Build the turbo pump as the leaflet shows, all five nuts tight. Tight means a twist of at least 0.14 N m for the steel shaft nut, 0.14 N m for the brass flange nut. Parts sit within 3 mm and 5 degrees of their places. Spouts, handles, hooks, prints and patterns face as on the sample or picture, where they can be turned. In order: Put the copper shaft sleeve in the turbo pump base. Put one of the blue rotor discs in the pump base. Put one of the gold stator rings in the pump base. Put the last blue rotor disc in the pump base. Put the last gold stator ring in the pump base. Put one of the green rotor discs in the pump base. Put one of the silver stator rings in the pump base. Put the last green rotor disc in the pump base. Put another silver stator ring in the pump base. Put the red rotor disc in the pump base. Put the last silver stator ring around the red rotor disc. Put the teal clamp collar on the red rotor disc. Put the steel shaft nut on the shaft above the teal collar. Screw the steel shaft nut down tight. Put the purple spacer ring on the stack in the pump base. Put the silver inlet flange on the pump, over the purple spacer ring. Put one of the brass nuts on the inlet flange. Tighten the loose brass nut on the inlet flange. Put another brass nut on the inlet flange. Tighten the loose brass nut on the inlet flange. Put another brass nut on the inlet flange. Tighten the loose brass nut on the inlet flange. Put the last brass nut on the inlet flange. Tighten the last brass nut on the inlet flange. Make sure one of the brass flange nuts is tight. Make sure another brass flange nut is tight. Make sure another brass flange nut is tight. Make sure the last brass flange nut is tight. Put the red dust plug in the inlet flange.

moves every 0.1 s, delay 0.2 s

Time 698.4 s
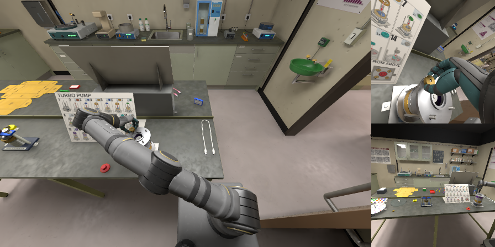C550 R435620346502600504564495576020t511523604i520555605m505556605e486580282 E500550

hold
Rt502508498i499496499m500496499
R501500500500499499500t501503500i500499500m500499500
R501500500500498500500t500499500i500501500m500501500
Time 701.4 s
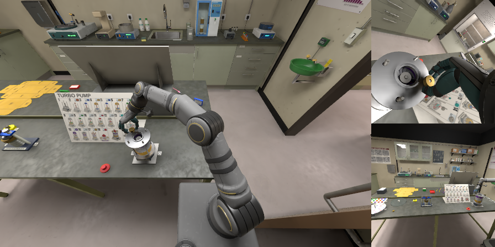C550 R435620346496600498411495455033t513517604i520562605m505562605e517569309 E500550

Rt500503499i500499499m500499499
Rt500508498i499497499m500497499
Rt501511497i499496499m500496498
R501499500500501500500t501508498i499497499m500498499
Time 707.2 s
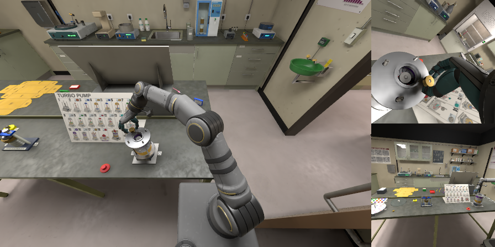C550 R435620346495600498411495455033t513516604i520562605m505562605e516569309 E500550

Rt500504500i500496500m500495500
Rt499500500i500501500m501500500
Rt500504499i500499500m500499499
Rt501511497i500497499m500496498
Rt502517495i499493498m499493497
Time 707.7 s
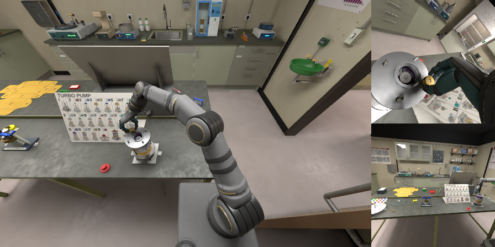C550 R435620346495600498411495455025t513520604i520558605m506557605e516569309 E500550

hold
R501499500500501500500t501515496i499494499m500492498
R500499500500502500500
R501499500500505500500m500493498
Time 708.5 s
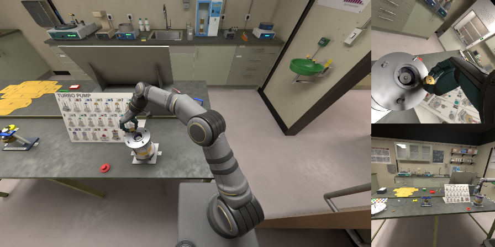C550 R435620346495600498408495461020t513523604i519556605m505556605e517568308 E500550

R501501499501563500500
R501501499501566500500
R501501500501563500500
R501501500500560500500
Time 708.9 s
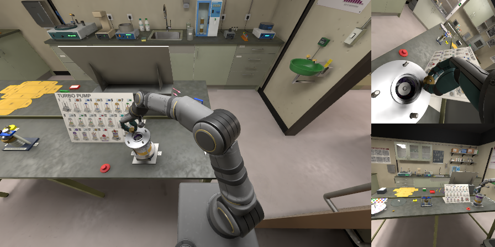C550 R435621346496600501402496517020t513523604i519555605m505556604e520557296 E500550

R501501500500559501500
R501501500500560500500
R501500501501565500500
R501500501502570499500
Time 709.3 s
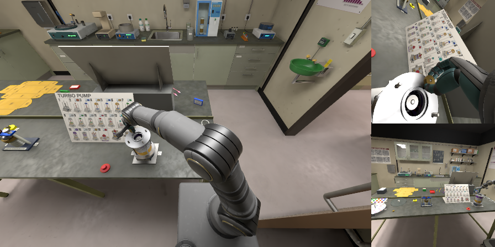C550 R435621346497600502435496576020t513524604i520556605m505556605e515552281 E500550

R501500502502574499500
R501500502502575499500
R501500501502568499500
R501500501501558499500
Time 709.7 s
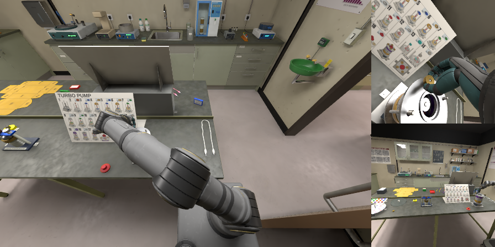C550 R435620346500600504507496600020t513523604i520556605m505556604e501559272 E500550

R502501500500539499500
R503501500500522499500
hold
hold
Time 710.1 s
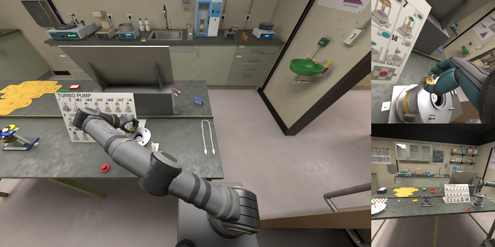C550 R435620346502600504564495577020t513523604i519555605m505556605e487579280 E500550

hold
hold
R502500500499499499500t500509497i500497499m500496498
R502500500499498499500t500502500i500499500m500499500
R502499500500495499500t500499500i500501500m500501500
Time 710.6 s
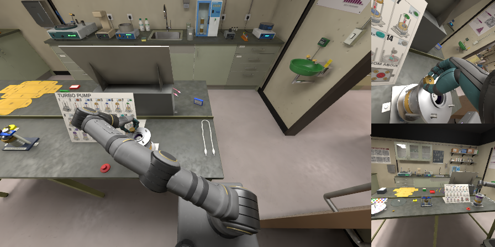C550 R435620346503600504567495574020t513523604i520555605m505556605e486582282 E500550

R502498500500491500500t500499500i500502500m500502500
R501497500500479500500t500499500i500502500m500503500
R502496501500465500500t499498500i500503500m500503500
R502497500500448500500t499496500i500503500m500503500
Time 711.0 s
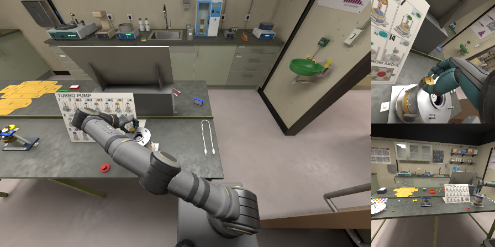C550 R435620346503600504562495578024t514521604i520557605m505557605e486580281 E500550

R503498500500436500500
R502500499499428500500
R502501499499426500500i500501500m500501500
R501501499500430501500i500501500m500502500
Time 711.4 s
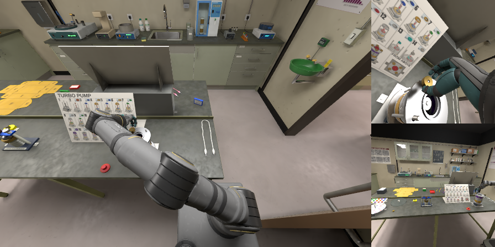C550 R436619347501600505509495599031t513517604i520560605m505560605e496564272 E500550

R501499500500436502500i500501500
R502498501501440502500i500501500
R502497503500441501500
R502497503500440501500
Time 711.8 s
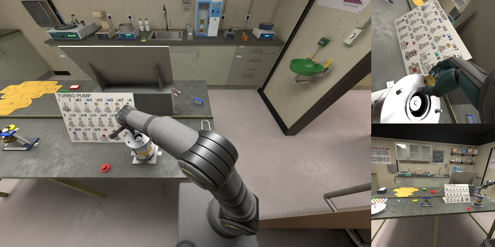C550 R435620346498600503435497576032t513517604i520561605m506562605e512553277 E500550

R500497503499436501500m500500501e510520550
R500497502498432502500
R500499502498434503500
R501501502498442503500
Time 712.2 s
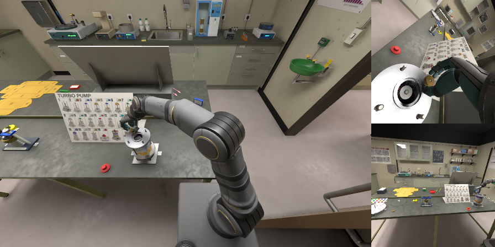C550 R435620346498600502402497518033t513517604i520562605m506563605e520554291 E500550

R502502502498461502500
hold
R502500501499493500500
hold
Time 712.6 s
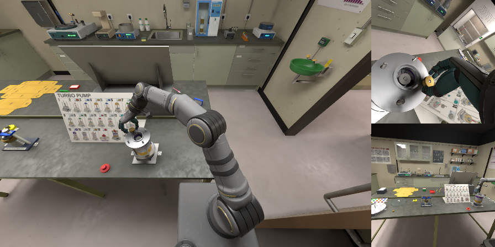C550 R435620346495600499409495458033t513516604i520562605m506562606e517566306 E500550

hold
hold
Rt500505500i500496501m500494500
hold
Ri500495500m500494500
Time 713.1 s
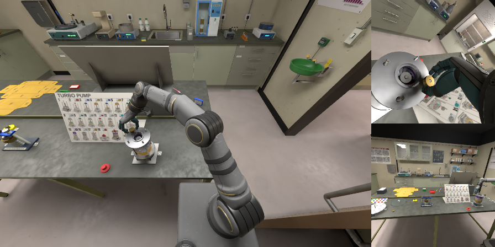C550 R435620346496600498411495455033t513516604i520562605m506562606e516569308 E500550

Rt500501500i500498500m500499500
Rt500506499i500496499m500496499
Rt500510498i499495499m500495498
Rt500507498i500497499m500496498
R501500500500501500500t500508498i499496499m500496498
R501500500500503500500t501510498m499495498
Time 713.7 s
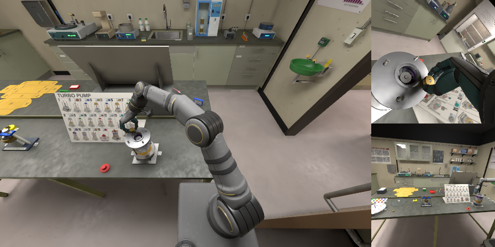C550 R435620346496600498411495455021t513522604i520556605m506556605e516569308 E500550

R502500500500506500500t501511497i499495498
R502500500500513500500t501512497i500494499m500494498
R501499500500526500500t501513497m500493498
R501500500500542500500
R501500500500558500500i499494498
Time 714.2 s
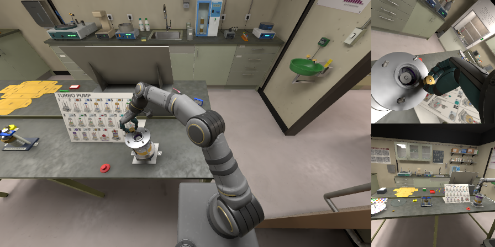C550 R435620346496600498408495461020t513523604i520556605m505556605e517567306 E500550

R502501500500565500500t501511497m500495498
R502501500501565500500t502510498i499496499
R502501500501562500500
R501501500501560500500t502511497i499494498m500494498
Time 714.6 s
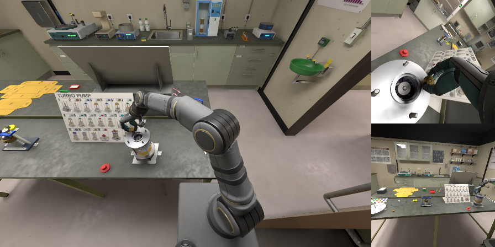C550 R435621346496600500401496516020t512523604i520555605m505555605e520556294 E500550

R501501500500559500500i499493498
R501501501501562500500t504508498
R501500502501567500500t504511497m499492497e452523466
R501499502502572499500t503514496i498491498m499491497
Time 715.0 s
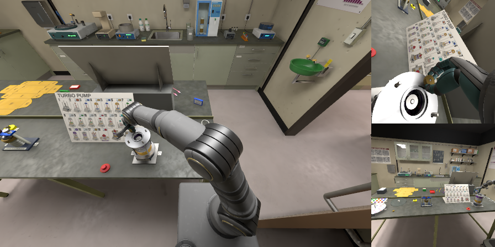C550 R435621346497600502434496575019t511524604i521556605m506556605e514552280 E500550

R500499502502575499500t502516496
R500499501502572498500t501517495m500494498
R500500501502564499500t501515495i499493498m500495498
R501500500501551499500t501512497i499496499m500498499
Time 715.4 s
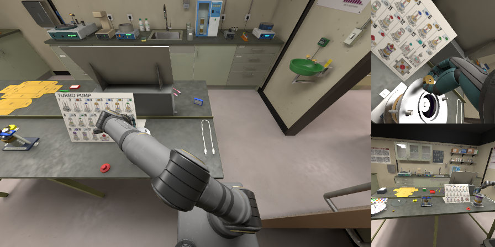C550 R435620347499600503506497600019t514522604i520555605m505554604e498561271 E500550

R502501500501532499500t502508498i500498499m500499499
Rt503507499i500499500m500499500
Rm500498500
Rt503510498i499496499m500497499
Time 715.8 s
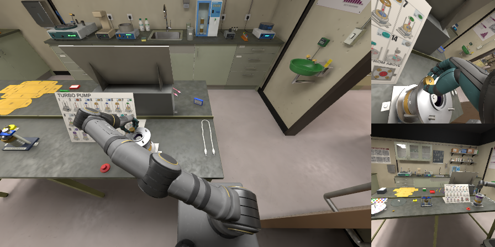C550 R435620347502600504564495577021t512522604i520555605m505555605e486580280 E500550

Rt502509498
Rt501507498i499497499m500498499
Rt500503499i500499500m500499500
R501500501499498500500t500499500i500501500m500501500
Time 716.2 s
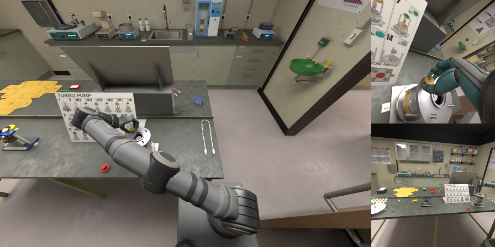C550 R435620346503600504567495574021t514522604i520555605m505555605e485582282 E500550

R501499501499496500500
R501498501500493500500t500499500i500502500m500502500
R501496501500483500500t500498500i500503500m500503500
R502496501500470500500t500496500i500505500m500505500
R502496500500453500500t500495500i500505500m500506500
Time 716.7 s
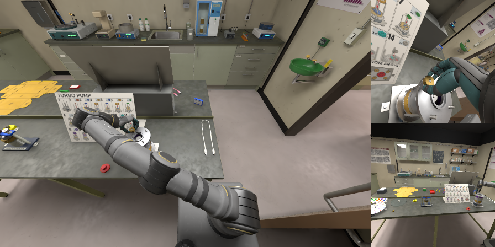C550 R435620346503600504564495577024t513520604i520556605m505556605e486581281 E500550

R502498499500439500500t500497500
R502500499500430500500t500499500m500502500
R502501499500426500500t500501500
R502501499500428501500
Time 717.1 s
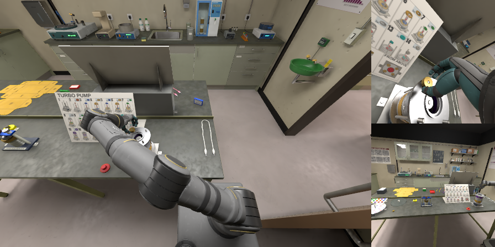C550 R435619347502600505525495597034t513515604i520562605m505562605e494566272 E500550

R502500500500433501500
R502498501500438501500
R501498502500440501500
R501497503500440501500
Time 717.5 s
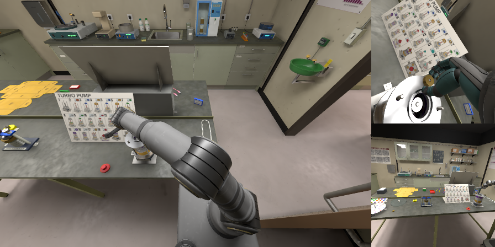C550 R435620346498600503446496584034t513516604i520562605m505562605e511553276 E500550

R500497503499436502500
R500497503498432502500
R501498502498433502500
R501500502498440502500
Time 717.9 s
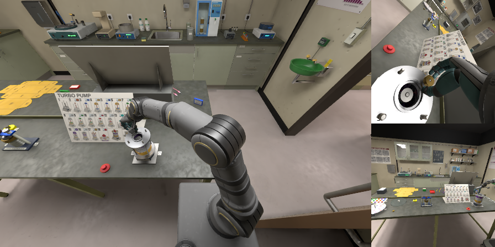C550 R435620346498600503405497530034t513516604i520562605m505562605e519554290 E500550

R502502502498457502500
R502502502498476501500
hold
hold
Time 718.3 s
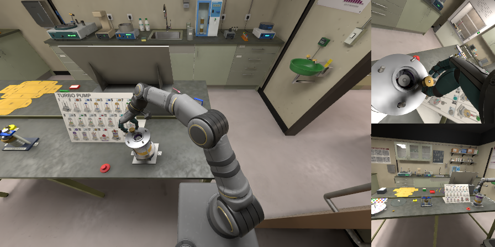C550 R435620346496600499407496462034t513516604i520562605m505562605e517566306 E500550

hold
Rt499501500i500499500m500499500
Rt499505500i500495500m500495500
hold
Rt500505500i500495500m500495500
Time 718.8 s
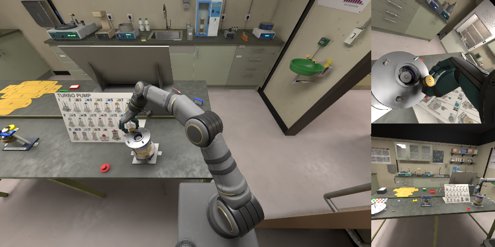C550 R435620346496600498411495455033t513516604i520562605m505562605e516569308 E500550

Rt500501500i500499500m500499500
Rt501506499i500497499m500497499
Rt501512497i499494499m500495498
Rt501509498i499496499m500496499
Rt501510498i499495499m500496499
Rt501510497m500495498
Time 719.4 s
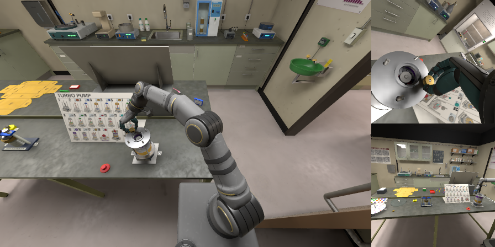C550 R435620346496600498411495455021t513523604i520556605m505556605e516569308 E500550

R501499500500502500500t501512497i500494499m500494498
R502499500500504500500i500493498
R502499500500507500500t501513496m500494498
R502500500500517500500
R501499500500530500500t501513497e510472475
R501500500500547500500m499493498
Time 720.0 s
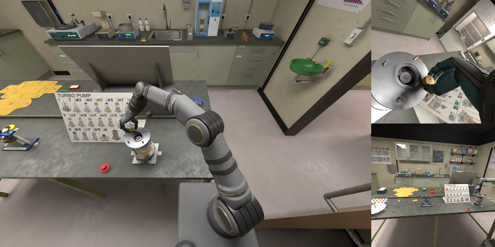C550 R435620346496600498409495458020t513523604i521555605m506556605e516568307 E500550

R501500500501561500500
R502500500501566500500
R502500500501565500500
R502500500500561501500
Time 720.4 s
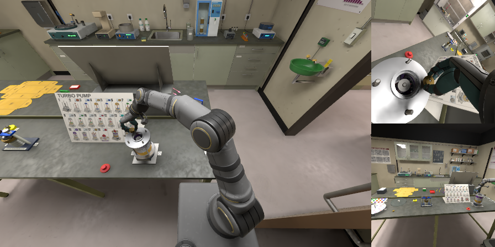C550 R435621346496600500400496502020t512523604i521555605m505556605e519558297 E500550

R501500500500559501500t502511497i498495499m500494498
R501501501501559500500t502510497
R501501501501563500500t504508498
R501500502502568499500
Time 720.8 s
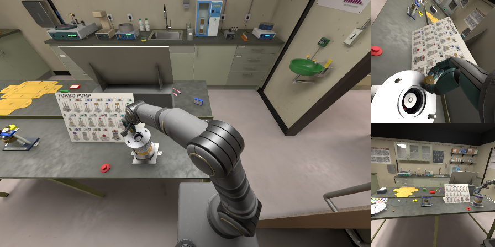C550 R435621346497600502426496567019t511524604i521556605m505557605e516552281 E500550

R501499502502573499500t501511497i499493498
R501499502502575498500t500514496i499492498m500493498
R501499502502570499500m500494498
R501499501501561499500i499494499m500495498
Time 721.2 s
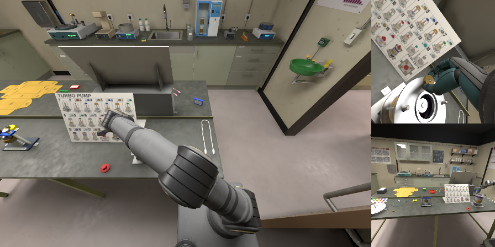C550 R435621347499600503491497599020t514522604i520555605m505555605e502559272 E500550

R502500500501545499500t501513496i500496499m500496498
R502500500500527499500t502511497i500497499m500497499
Rt502509498i500498499m500497499
R502500500t502508498i499499499m500498499
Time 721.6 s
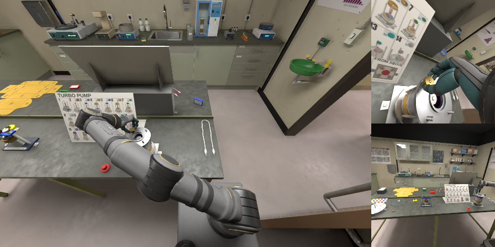C550 R435620347502600504559495581020t512522604i520554605m505555605e487577278 E500550

Rm500497499
Rt502510498i499497500m500496499
Rt501509498
Rt500503500i500499500m500499500
